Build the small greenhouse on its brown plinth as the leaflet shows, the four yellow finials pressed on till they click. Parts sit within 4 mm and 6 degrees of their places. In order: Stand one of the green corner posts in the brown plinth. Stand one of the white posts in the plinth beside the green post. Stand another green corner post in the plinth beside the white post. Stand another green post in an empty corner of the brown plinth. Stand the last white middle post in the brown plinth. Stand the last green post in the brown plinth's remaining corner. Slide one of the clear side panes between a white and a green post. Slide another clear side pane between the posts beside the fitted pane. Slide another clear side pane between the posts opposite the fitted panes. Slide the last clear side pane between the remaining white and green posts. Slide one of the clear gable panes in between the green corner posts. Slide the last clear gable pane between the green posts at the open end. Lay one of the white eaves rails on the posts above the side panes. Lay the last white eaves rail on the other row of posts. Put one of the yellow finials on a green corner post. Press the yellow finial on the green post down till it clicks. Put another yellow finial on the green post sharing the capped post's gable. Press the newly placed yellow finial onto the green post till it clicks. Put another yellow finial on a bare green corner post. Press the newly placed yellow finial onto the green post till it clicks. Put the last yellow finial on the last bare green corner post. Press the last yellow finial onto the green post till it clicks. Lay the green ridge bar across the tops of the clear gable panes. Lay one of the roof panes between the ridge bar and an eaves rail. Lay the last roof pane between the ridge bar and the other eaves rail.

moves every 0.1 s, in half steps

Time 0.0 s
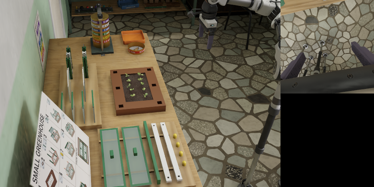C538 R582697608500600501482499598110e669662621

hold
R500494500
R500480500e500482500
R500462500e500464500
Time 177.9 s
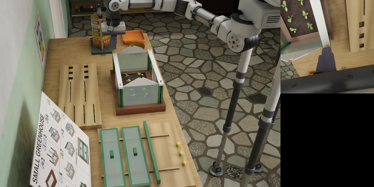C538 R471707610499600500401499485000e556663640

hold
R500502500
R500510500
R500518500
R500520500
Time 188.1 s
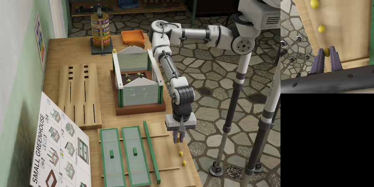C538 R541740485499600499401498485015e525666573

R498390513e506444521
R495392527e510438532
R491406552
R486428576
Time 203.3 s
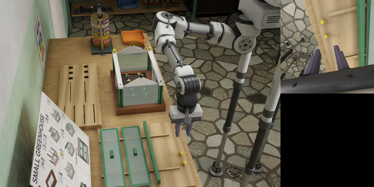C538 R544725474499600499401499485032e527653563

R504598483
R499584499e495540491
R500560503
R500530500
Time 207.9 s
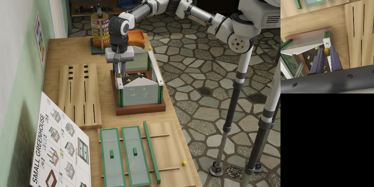C538 R481702541499600500402499482015e538648612

R499512499
R500502500499500501500
R501500499
hold
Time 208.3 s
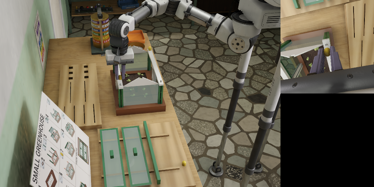C538 R481704541499600499402498482015e538648613

hold
hold
R500510500500502500500
R500520500501504499500
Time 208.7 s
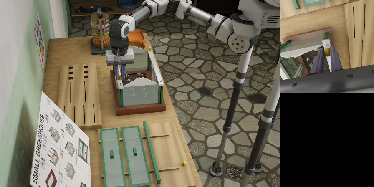C538 R481705541499600499401498483015e538649613

R500526500501504499500
R500522500
R500514500
R500506500
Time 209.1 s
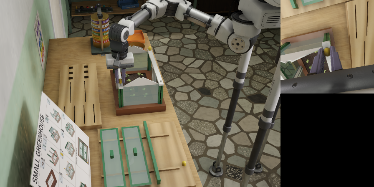C538 R481709541499600500401499484015e537651613

hold
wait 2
R500504500
R500510500
R500514500
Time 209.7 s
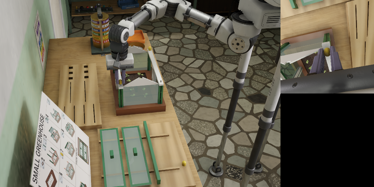C538 R481710541499600500401499484015e537652613

R500512500
R500510500
Re501498501
R500504500
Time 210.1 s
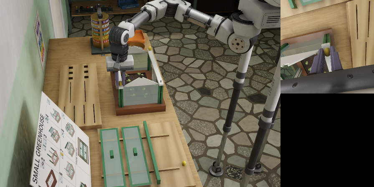C538 R481712541499600500401499484015e537652613

R500500500
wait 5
R500500500500500500511
hold
hold
hold
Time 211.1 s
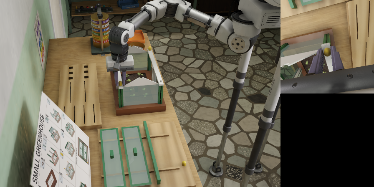C538 R481712541499600500401499484025e537652613

hold
hold
R501498501
R500490500
R500480500
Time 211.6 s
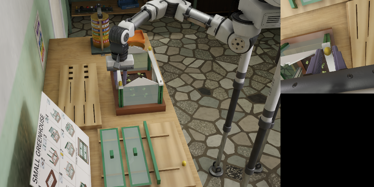C538 R481710541499600500401499484026e537652613

R499476499
R500478500
R500488500
R500496500
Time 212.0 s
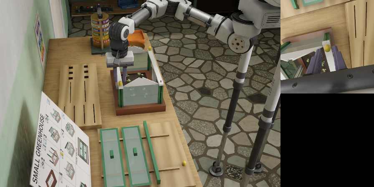C538 R481707541499600500401499484026e537650613

R500500500500500500474
hold
hold
hold
hold
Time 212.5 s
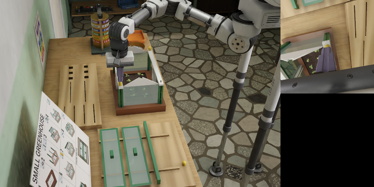C538 R481707541499600500401499484000e537650613

hold
hold
R500506500
R500514500
R500520500
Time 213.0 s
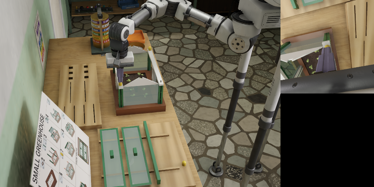C538 R481707541499600500401499484000e537651613

R500524500
R500526500
hold
hold
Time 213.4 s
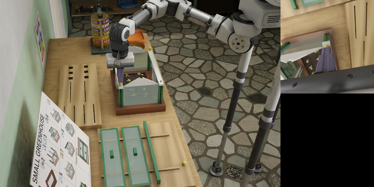C538 R482708541498600499401498484000e537651613

R499510501
R499500501501500499526
R500498500
R500498500
